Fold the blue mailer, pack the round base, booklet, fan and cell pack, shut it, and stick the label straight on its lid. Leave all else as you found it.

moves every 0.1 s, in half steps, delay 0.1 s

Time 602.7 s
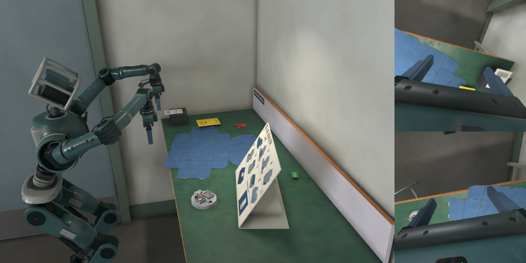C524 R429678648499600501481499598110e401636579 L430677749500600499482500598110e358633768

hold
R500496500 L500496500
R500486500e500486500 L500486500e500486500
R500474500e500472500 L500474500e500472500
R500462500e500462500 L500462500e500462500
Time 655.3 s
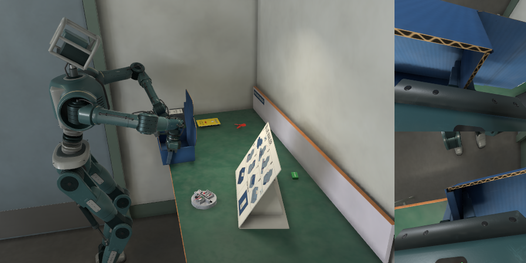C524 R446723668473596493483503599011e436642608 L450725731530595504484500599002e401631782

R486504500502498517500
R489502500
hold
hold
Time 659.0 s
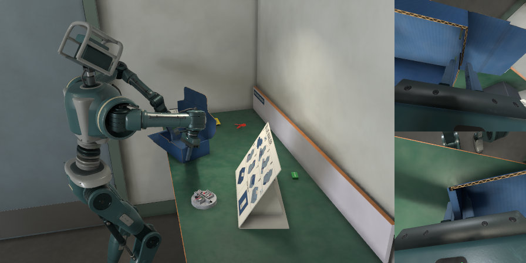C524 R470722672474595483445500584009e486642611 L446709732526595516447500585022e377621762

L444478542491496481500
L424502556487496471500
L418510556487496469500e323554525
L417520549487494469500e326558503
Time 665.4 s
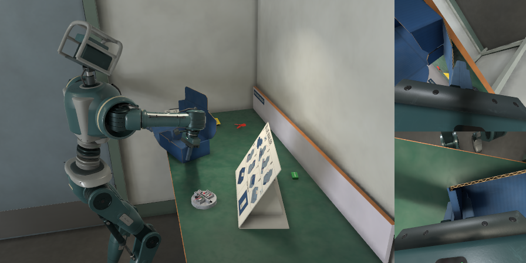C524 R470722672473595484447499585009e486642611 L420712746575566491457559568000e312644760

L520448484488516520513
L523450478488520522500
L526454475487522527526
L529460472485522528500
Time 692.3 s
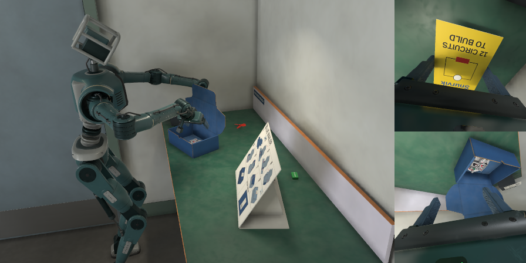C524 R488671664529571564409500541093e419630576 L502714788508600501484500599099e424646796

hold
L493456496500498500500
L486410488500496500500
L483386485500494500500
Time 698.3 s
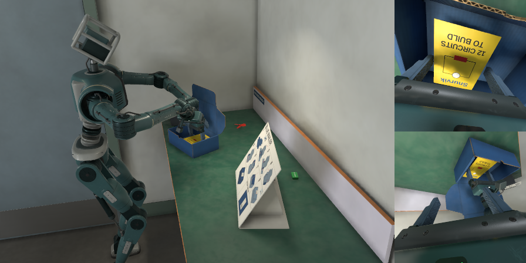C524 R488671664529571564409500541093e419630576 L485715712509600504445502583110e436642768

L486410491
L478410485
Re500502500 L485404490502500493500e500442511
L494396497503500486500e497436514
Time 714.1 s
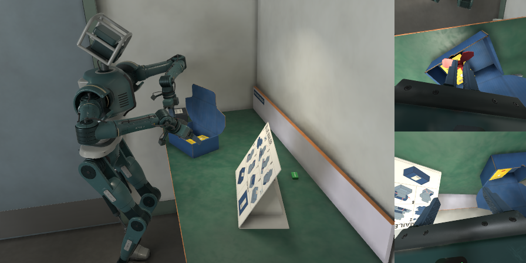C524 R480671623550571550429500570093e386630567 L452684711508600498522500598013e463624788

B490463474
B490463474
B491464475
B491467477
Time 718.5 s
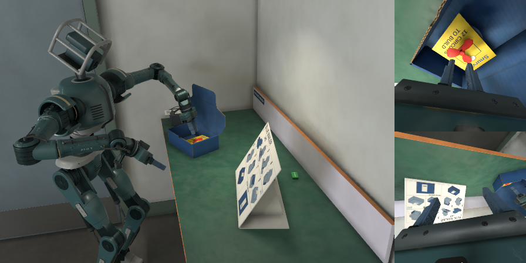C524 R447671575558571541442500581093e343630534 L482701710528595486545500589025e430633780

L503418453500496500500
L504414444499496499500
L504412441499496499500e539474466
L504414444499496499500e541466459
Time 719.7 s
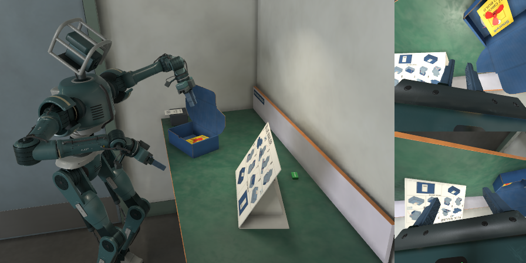C524 R447671575558571541442500581093e343630534 L484651679532594487538500593025e448616757

hold
hold
hold
L501502501
hold
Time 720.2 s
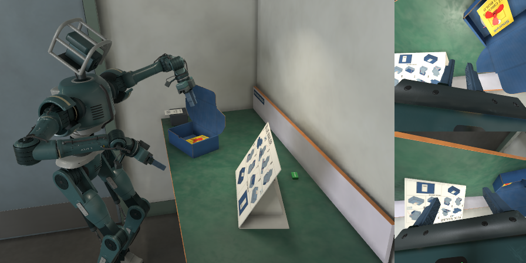C524 R447671575558571541442500581093e343630534 L484651679532594487538500593025e448616757

hold
hold
B503499498
B510497493
L501502499 B520492484
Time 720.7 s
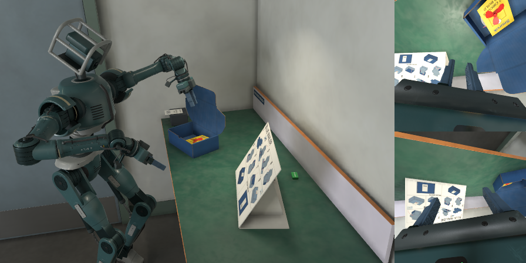C524 R447671574558571541442501581093e343630534 L484651679532594487538500592025e449616757

B531487475
B541483468
B549480462
B555477458
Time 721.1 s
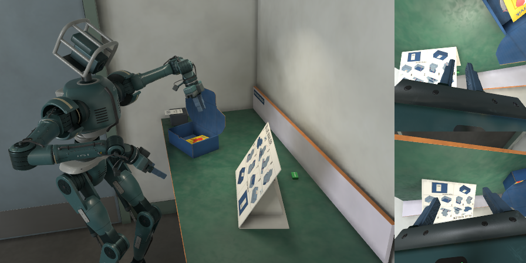C524 R451671556561571536449500586093e343630525 L496651657531594484545500589025e463616741

B559474454
B561473452
B561473451
B560474452
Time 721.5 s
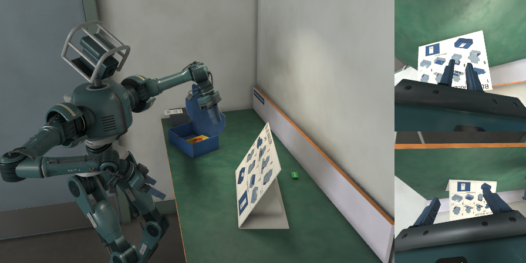C524 R453671523565571527461500592093e342630508 L512651617528594481557500582025e490616706

B555477456
B550479460
B542482467
B534486473
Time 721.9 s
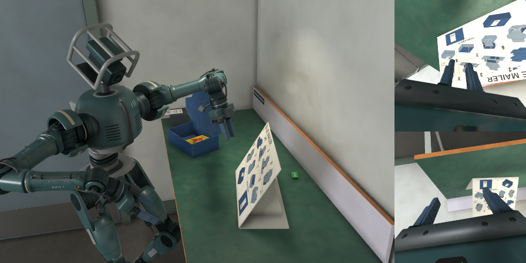C524 R451671493568571519473500596093e339630491 L521652578525594477567500574025e512616667

B524490481
B514495489
hold
hold
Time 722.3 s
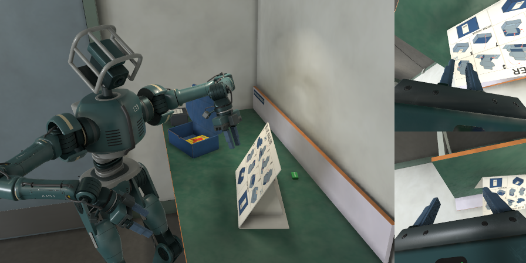C524 R449671481569571516478500597093e336630484 L523651562524594476571500571025e520616649

hold
hold
hold
hold
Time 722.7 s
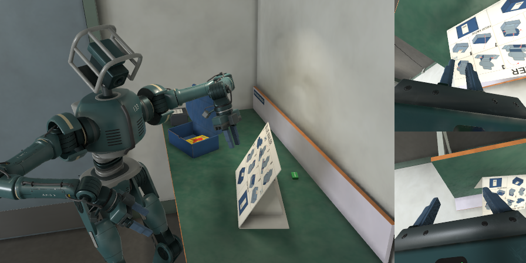C524 R449671482569571516478500597093e336630484 L523651563524594476571500571025e520616649

hold
L532494528497504497539
L564486555493508496500
L577484573489510494500
L576484571490510493500
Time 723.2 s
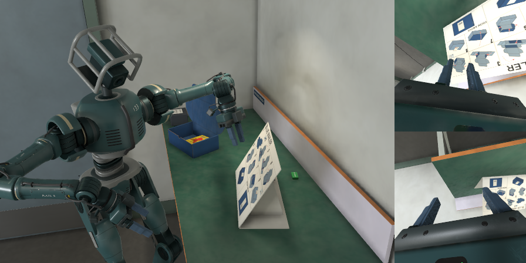C524 R449671481569571516478500597093e336630484 L530650569525593473573500569034e519618656

L576484568490510493500
L576484566492510494500
L577484570492510494500
L576484568492508494500
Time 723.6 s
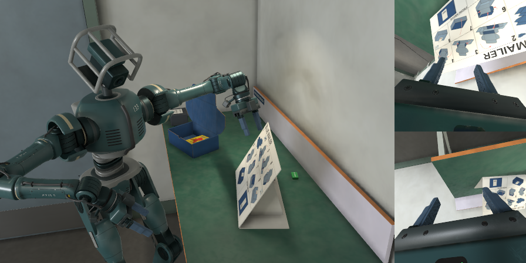C524 R449671481569571516478500597093e336630484 L546647584527589464578502563064e514623672

L576488568490508493500
L576492568490510493500
L577498570490510493500
L576504568492510491500
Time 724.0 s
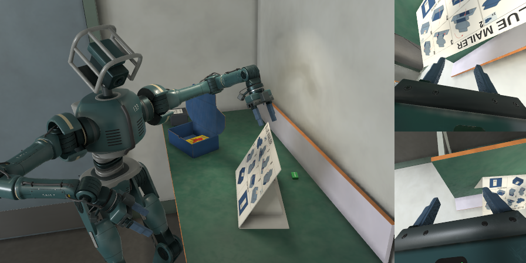C524 R449671481569571516478500597093e336630484 L563644598528585456582502557064e510626681

L576510568493510493500
L576514568492508494500
L575520567490508493500
L573528563490510493500
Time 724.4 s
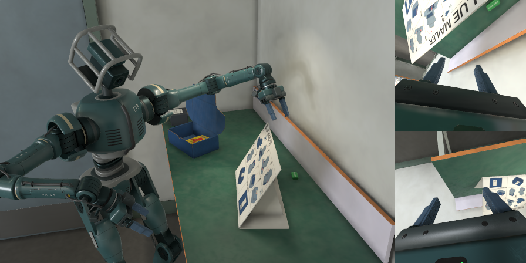C524 R449671481569571516478500597093e336630484 L579645613529581448586502551064e508628684

L564548553490510493500
L553568541493508493500
L538586525496504496500
L522598509497504497500
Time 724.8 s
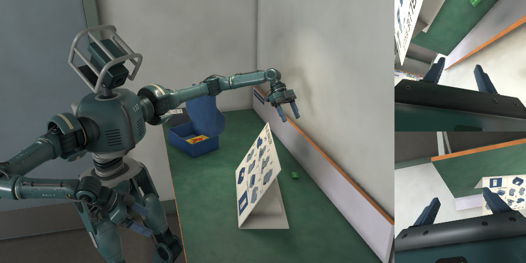C524 R449671481569571516478500597093e336630484 L593655624529575441589501545064e508629682

Re499500499 L514604500497504497500e503508497
L510604499497502497500e506510494
L507602496e509514489
L506602494
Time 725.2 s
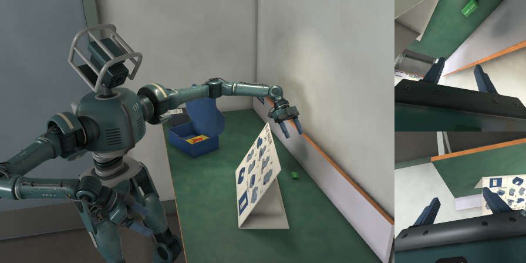C524 R449671481569571516478500597093e336630484 L597677625529573438591501542064e510631681

L506600492
L503598492501502499500
L502562493
L501520499500500500500
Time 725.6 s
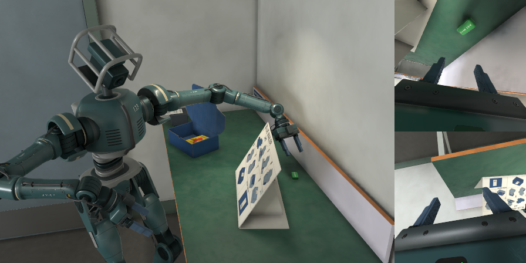C524 R449671481569571516478500597093e336631484 L598699624528573438591500542064e513637675

hold
hold
hold
hold
hold
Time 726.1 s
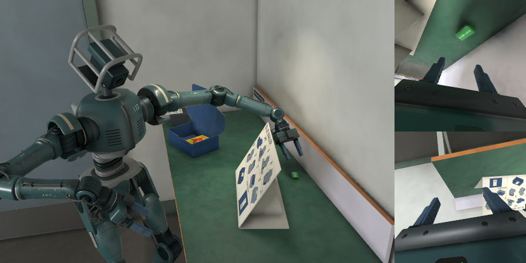C524 R449671481569571516478500597093e336631484 L598701624528573438591500542064e513638674

L499498499
hold
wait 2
L503532492
L506562483
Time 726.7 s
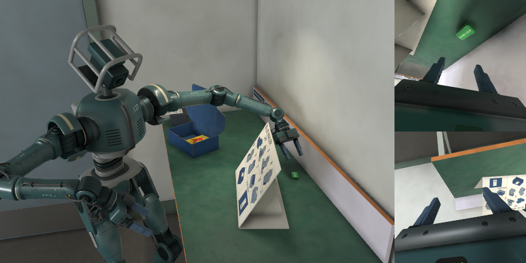C524 R449671481569571516478500597093e336631484 L598701624529573438591500542064e513638674

L508578476500498500500
L508576482
L504560490e501548466
L500542497e499540479
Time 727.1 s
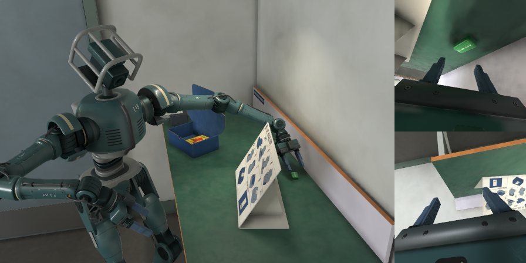C524 R449671481569571516478500597093e336631484 L600716620529573438590500543064e516646666

L500532500
L500526500
L500514500
hold
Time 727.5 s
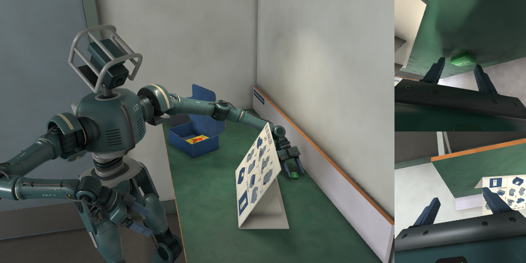C524 R449671481569571516478500597093e336631484 L600724619529573438590500543064e515653661

hold
L500500500500500500495
hold
L500500500500500500495
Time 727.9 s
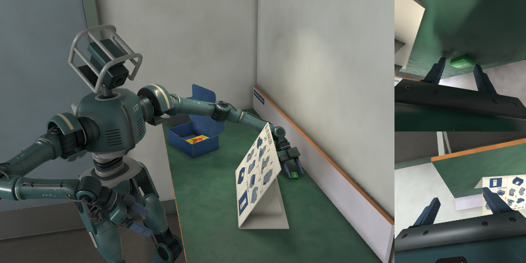C524 R449671481569571516478500597093e336631484 L600724619529573438590500543059e515653661

L500500500500500500495
L500500500500500500495
L500500500500500500495
L500500500500500500495
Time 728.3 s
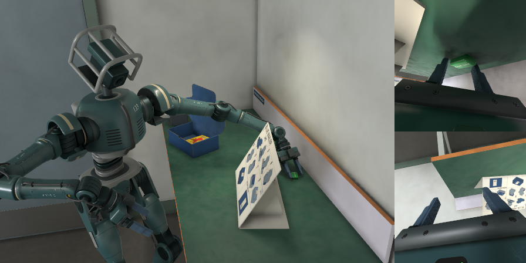C524 R449671481569571516478500597093e336631484 L600724619529573438590500543049e515653661

L500500500500500500495
L501500501500500500495
L499500501500500500495
L500500500500500500495
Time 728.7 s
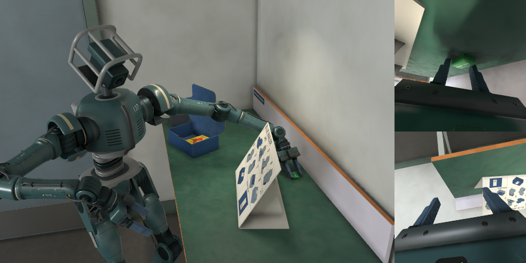C524 R449671481569571516478500597093e336631484 L600724619529573438590500543039e515653661

L500500500500500500495
L500502500500500500495
L500500500500500500495
L500500500500500500495
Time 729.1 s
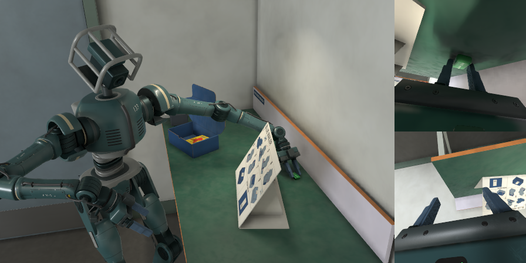C524 R449671481569571516478500597093e336631484 L600724619529573438590500543029e515653661

L500500500500500500495
hold
L500500500500500500495
L500488503
L497464508
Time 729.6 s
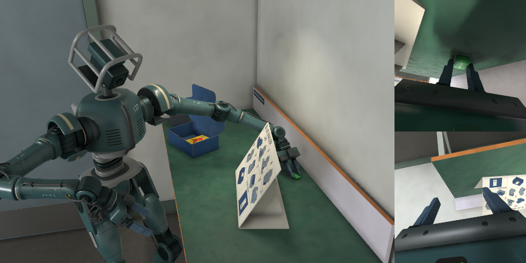C524 R449671481569571516478500597093e336631484 L600724619529573438590500543028e515653661

L495446513e489470546
L494440514
L496454510
L498478504
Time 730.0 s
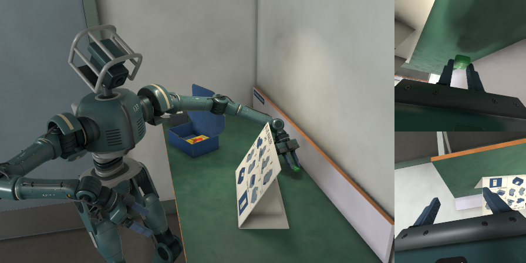C524 R449671481569571516478500597093e336631484 L599713622530573439590500543028e514648669

hold
hold
hold
L496454510
L494408520
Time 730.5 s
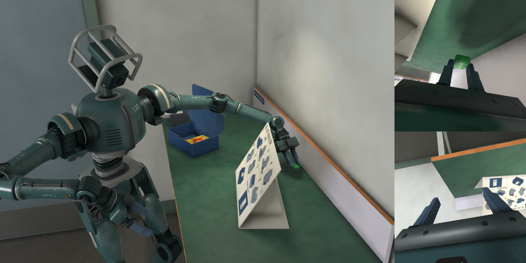C524 R449671481569571516478500597093e336631484 L599712622529573438590500543028e513646671

L492384524
L493388515
L496388510
L494386506501498501500
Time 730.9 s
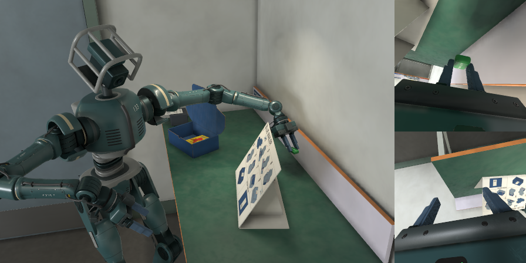C524 R449671481569571516478500597093e336631484 L597690626529573439590500543028e510637680

L494386503
L494388497
L486392488
L472400477501498501500
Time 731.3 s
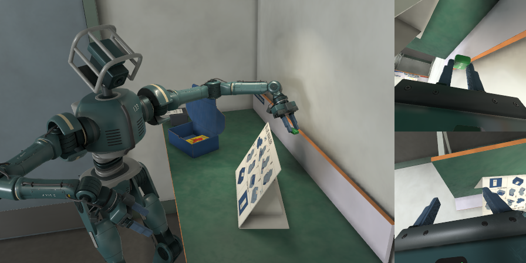C524 R449671481569571516478500597093e336631484 L596665627530574439590500544028e508632682

L451418461504496504500
L435444443507494507500
L424466432508492506500
L420482427507492504500
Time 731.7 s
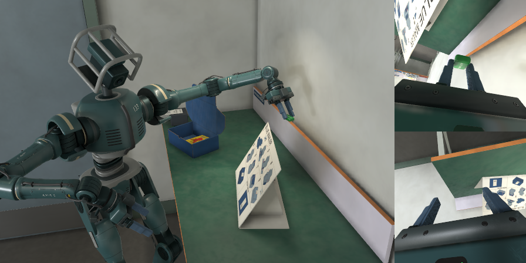C524 R449671481569571516478500597093e336631484 L586648619529576443589501546028e508630684

L416488426506494506500
L416490429507494507500
L414494427507494507500e512496483
L414500424507494507500
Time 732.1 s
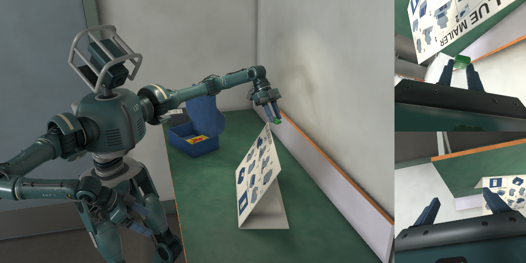C524 R449671481569571516478500597093e336631484 L569645603530581449586501551028e507630684

L414508427507494507500
L416514429508492506500
L414518430507492504500
L414522430507494504500
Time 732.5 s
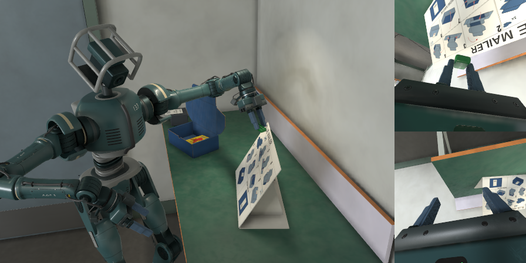C524 R449671481569571516478500597093e337630484 L550646588529585455583502556028e512630678

L413526431507494507500
L415526431507492507500
L415526431508492506500
L415526431508494506500
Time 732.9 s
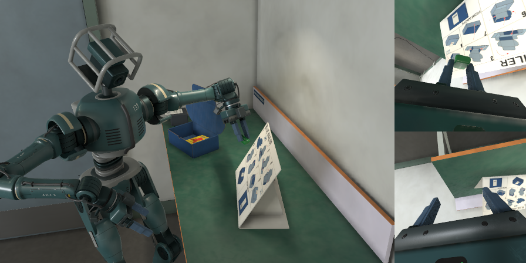C524 R449671481569571515478500597093e337630484 L532651573528588461580502560028e518632664

L415526431507494507500
L414526433506494506500
Re499500499 L414524433507494504500e505458407
L413526431508492506500e498452400
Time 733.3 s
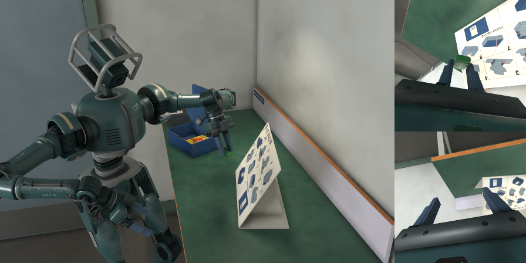C524 R449671481569571515478500597093e337630484 L513657559526591468576502564028e522633643

L417524433506492506500
L415526431506494506500
L415524431508494506500
L420524436507494504500
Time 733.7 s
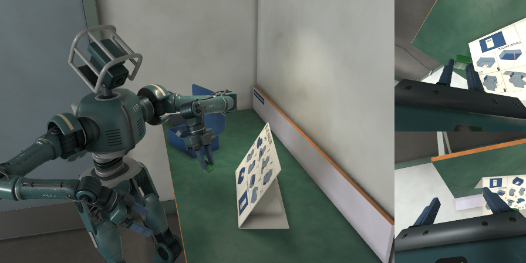C524 R449671481569571515478500597093e336631484 L495663544523594474573501569028e521628620

L449514460503496503500
L482506487
L500500500
hold
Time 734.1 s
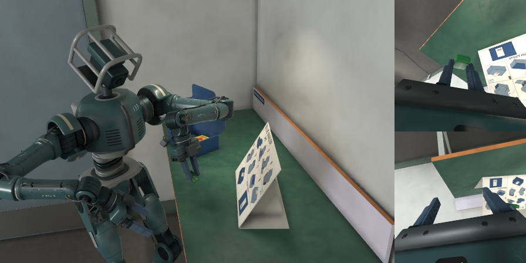C524 R449671481569571516478500597093e336631484 L483666535522595478571500571028e516629606

hold
B499501504
B498502511
B496504519
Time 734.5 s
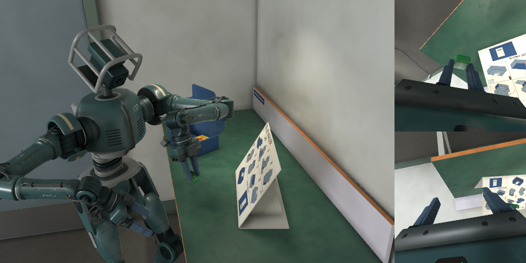C524 R449671482569571516477500597093e337631484 L484666536522595478570500571028e516629606

B495505526
B494506533
B493507541
B492509547
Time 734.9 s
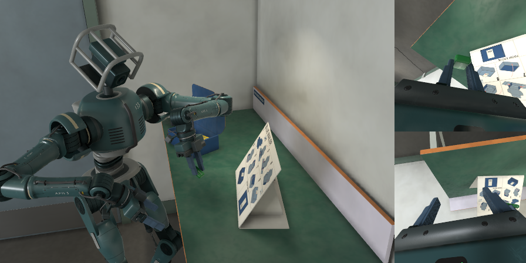C524 R458671489567571521470500595093e346631483 L489666545524595480565500576028e515629618

B490510554
B489511560
B488511565
B487512570
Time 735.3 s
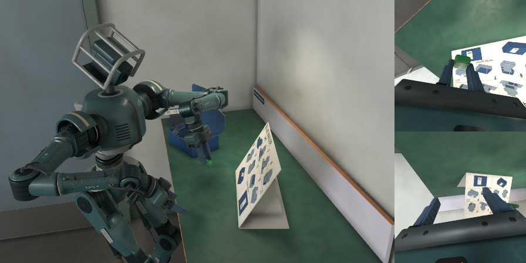C524 R476671506563571531456500590093e366631482 L497666566526595484552500585028e512629642

B487513573
B486514578
B485514581
B485515582
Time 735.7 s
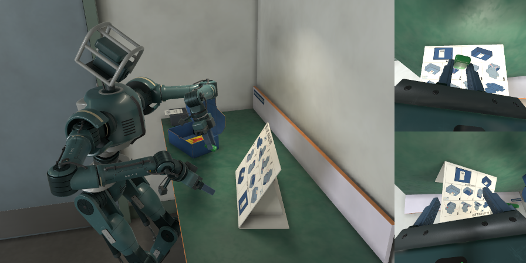C524 R495671534555571544437500578093e393631487 L503666597529595490533500595028e501629675

B484515585
B484515585
B484515584
B485514583
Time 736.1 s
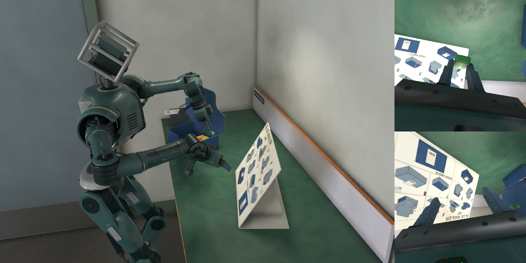C524 R509671570542571557420500560093e422631499 L501666633531595497508500600028e479629708

B485514582
B485514580
B486514577
B487513574
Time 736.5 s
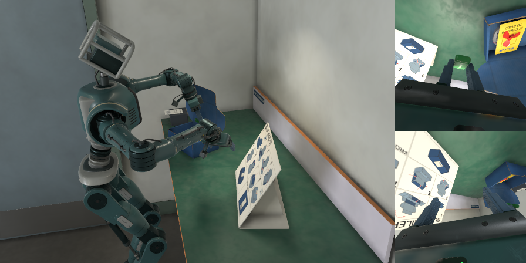C524 R514671608527571565408500538093e447631517 L490666667531595505483500599028e451629734

B487512570
B488511564
B489511558
B491510553
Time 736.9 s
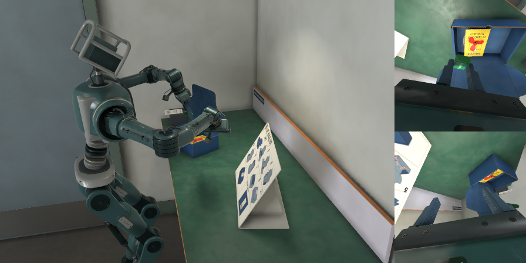C524 R511671640513571569402500518093e464631538 L475666693529595511463500593028e423629751

B492509548
B493507541
B494506534
B495505526
